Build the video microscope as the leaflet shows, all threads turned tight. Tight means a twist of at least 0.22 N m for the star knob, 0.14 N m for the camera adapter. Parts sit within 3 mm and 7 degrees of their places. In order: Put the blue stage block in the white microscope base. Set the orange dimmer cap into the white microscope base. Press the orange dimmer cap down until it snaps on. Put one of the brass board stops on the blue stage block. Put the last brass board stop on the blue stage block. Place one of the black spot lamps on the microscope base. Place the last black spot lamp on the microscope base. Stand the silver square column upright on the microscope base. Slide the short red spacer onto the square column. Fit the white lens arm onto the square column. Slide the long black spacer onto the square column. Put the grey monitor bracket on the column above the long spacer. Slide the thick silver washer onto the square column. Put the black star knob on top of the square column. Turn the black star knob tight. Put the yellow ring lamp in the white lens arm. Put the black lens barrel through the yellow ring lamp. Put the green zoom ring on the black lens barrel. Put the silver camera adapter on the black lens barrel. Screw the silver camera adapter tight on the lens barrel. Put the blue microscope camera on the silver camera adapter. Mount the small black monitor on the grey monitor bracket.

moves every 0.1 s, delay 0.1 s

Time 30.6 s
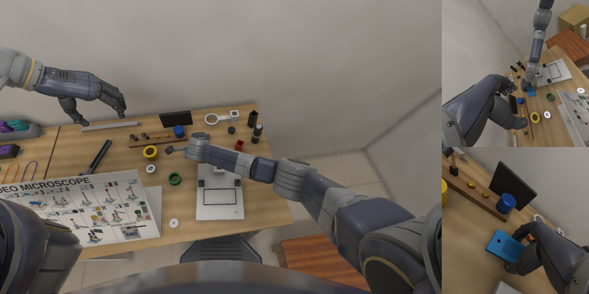C561 R477690354500600500491500600054t515512624i524580626m506581625r490540565l478539559e547615292 L429596326500600500407500464069t515495625i521411626m504411625r488410622l473411609e382587259 E500560

Rt502522497i499486498m500489498r500500497l501501497
Rt502522496r500500497
Rr500500497l500500498
Rr500500497l500500498
hold
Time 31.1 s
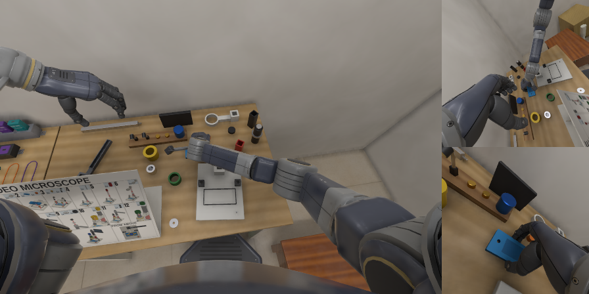C561 R477690354500600500491500600051t515513624i524579625m506579625r490540561l479540555e547615292 L429596326500600500407500464069t515495625i521411626m504411625r488410622l473411609e382587259 E500560

Rr500501497l500501498
hold
R501498499
Rr499501499l500501498
hold
